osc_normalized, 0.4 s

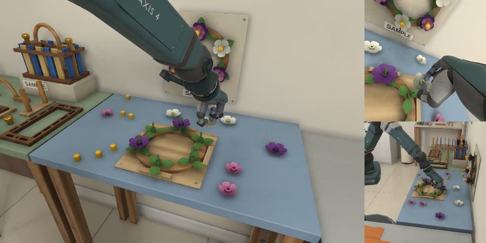R 528 -377 72, 8 7 -99, 66 -75 0, 3, tips 18 34 106, 18 59 108, 6 43 65. Base. Camera -1 -280 407, 85 -4 -52, -4 -100 2

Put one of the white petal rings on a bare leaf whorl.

[-0.019, 0.023, -0.010, 0.000, 0.000, 0.000, 0.99, 0.000, 0.000, 0.000, 0.000, 0.000, 0.000, 0.000, 0.000, 0.000, 0.000, 0.000, 0.000]
